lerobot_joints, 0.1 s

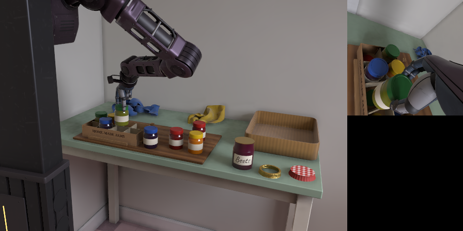R joints 30 49 -69 117 25 -49 34, 391 -87 953, 1 1 -100, 78 62 1, 45, tips 13 9 105, 20 67 105, 6 67 105, -9 36 47, -18 35 42. Torso joints 862. Base. Camera -751 -594 1315, 92 24 -30, 26 -97 3
{"j1.pos": 29.6, "j2.pos": 49.0, "j3.pos": -69.1, "j4.pos": 116.5, "j5.pos": 24.8, "j6.pos": -49.1, "j7.pos": 33.6, "grip.pos": 56, "thumb_x.pos": 12.8, "thumb_y.pos": 9.2, "thumb_z.pos": 104.6, "index_x.pos": 20.2, "index_y.pos": 67.2, "index_z.pos": 105.3, "middle_x.pos": 5.6, "middle_y.pos": 66.9, "middle_z.pos": 105.4, "ring_x.pos": -8.8, "ring_y.pos": 35.5, "ring_z.pos": 46.9, "little_x.pos": -18.3, "little_y.pos": 34.9, "little_z.pos": 42.5, "t1.pos": 862.4, "forward.pos": 0.0, "left.pos": 0.0, "turn_left.pos": 0.0}

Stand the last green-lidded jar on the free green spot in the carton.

{"j1.pos": 28.7, "j2.pos": 47.2, "j3.pos": -69.3, "j4.pos": 116.2, "j5.pos": 23.0, "j6.pos": -50.0, "j7.pos": 34.3, "grip.pos": 38, "thumb_x.pos": 14.0, "thumb_y.pos": 33.9, "thumb_z.pos": 99.7, "index_x.pos": 19.0, "index_y.pos": 55.8, "index_z.pos": 103.7, "middle_x.pos": 5.4, "middle_y.pos": 54.4, "middle_z.pos": 102.4, "ring_x.pos": -9.0, "ring_y.pos": 35.7, "ring_z.pos": 46.7, "little_x.pos": -18.0, "little_y.pos": 34.9, "little_z.pos": 42.4, "t1.pos": 862.5, "forward.pos": -0.2, "left.pos": -0.1, "turn_left.pos": 0.0}
